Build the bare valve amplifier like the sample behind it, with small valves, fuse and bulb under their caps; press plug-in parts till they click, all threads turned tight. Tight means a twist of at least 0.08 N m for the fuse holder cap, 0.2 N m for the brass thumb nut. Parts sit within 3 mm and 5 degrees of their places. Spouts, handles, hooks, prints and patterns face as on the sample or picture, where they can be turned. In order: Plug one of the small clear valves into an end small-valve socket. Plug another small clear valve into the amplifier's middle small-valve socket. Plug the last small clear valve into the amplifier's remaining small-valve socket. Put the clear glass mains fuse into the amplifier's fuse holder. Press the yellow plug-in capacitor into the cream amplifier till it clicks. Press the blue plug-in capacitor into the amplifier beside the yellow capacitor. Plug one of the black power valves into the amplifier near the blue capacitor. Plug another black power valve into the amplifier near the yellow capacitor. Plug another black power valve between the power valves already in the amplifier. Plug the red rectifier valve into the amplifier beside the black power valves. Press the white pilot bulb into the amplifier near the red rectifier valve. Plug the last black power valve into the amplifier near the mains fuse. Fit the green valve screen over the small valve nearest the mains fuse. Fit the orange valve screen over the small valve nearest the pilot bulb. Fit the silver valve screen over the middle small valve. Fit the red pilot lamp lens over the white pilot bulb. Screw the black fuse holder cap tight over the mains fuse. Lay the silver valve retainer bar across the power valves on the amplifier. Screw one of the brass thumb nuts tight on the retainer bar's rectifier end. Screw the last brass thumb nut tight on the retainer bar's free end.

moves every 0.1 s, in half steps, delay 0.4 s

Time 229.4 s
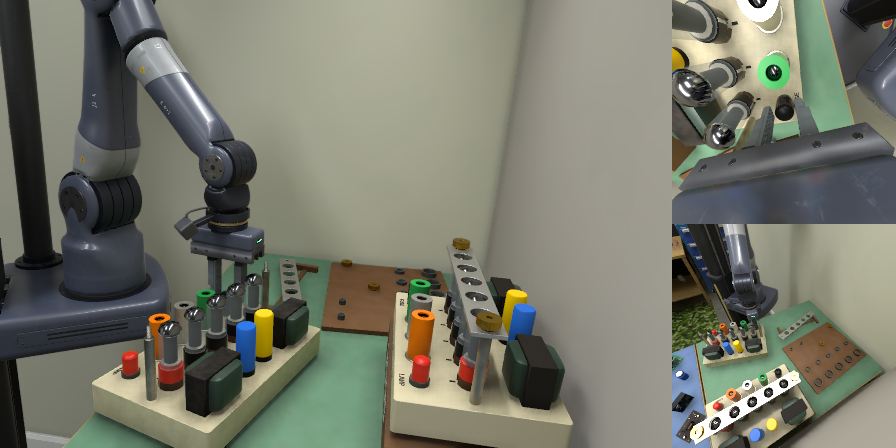C517 R464598444500600500403500523032e413475468

R500500500500396500500
R500500500500396502500
R500500500500394502500
R500500500500396500500
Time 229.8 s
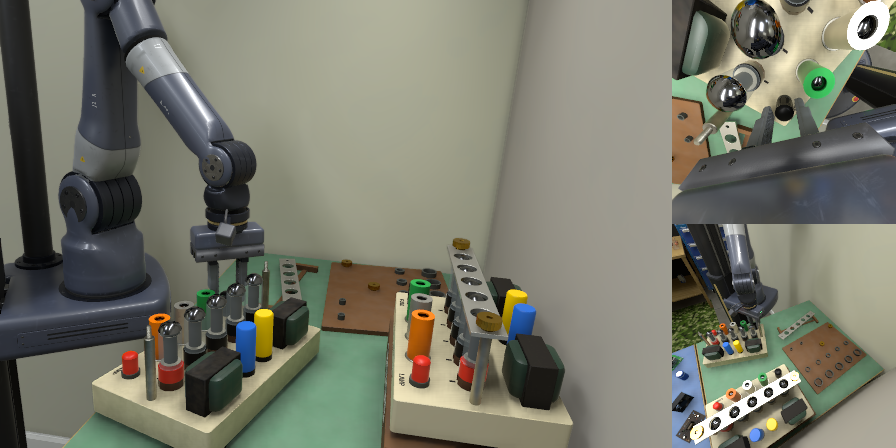C517 R464598444500600500415500448032e413475468

R500500500500396500500
R500500500500398500500
R500500500500398500500
R500498500500396500500
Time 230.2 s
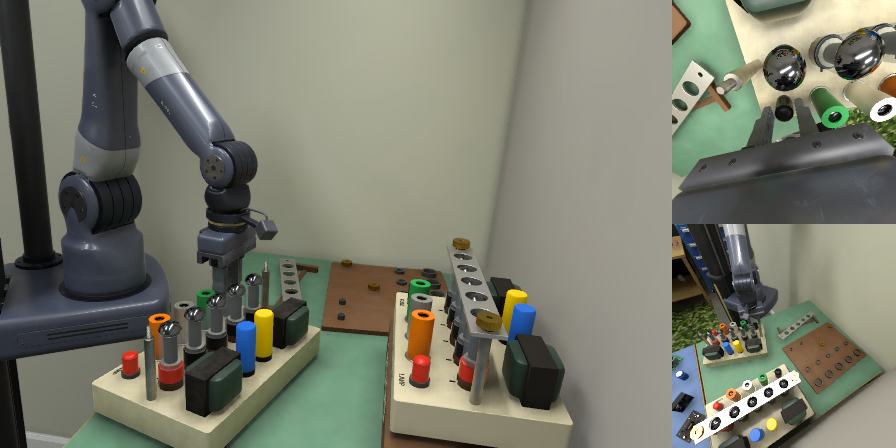C517 R464598444500600500477500403032e413475468

R500498500500396500500
R500500500500396500500
R498500500500398500500
R498500500500398500500
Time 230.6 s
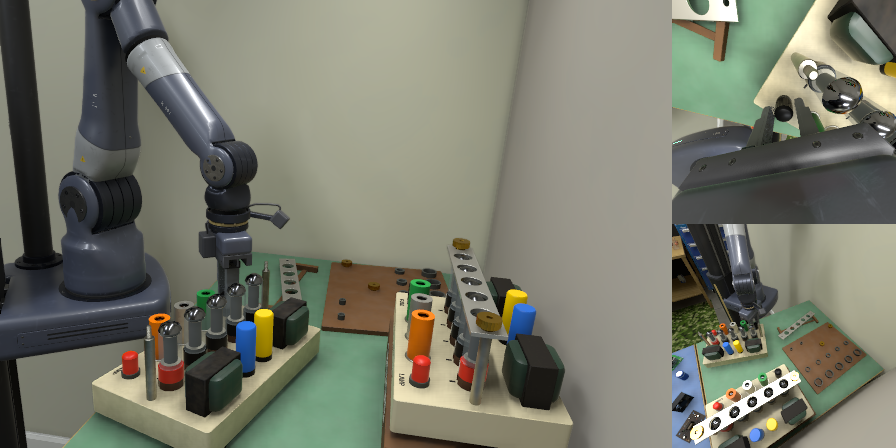C517 R464598444500600500553500415032e413475468

R500500500500398500500
R500500500500396500500
R500500500500394500500
R500500500500398500500
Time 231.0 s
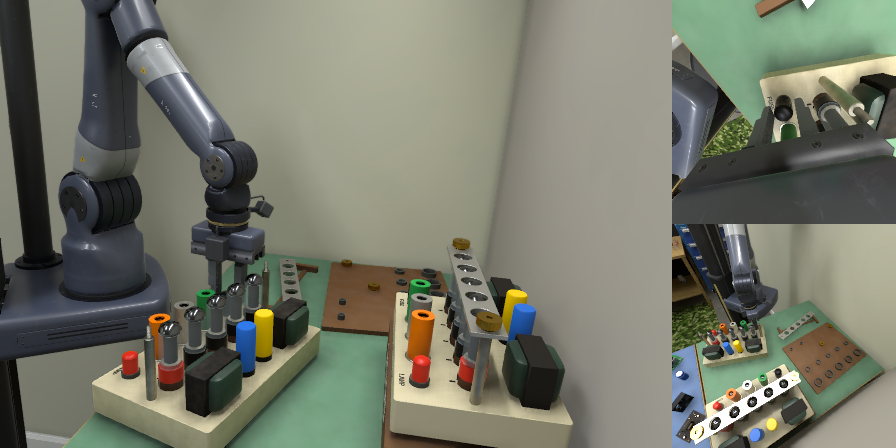C517 R464598444500600500597500478032e413475468

R500500500500420500500
R500500500500462498500
hold
R500500500500500500500
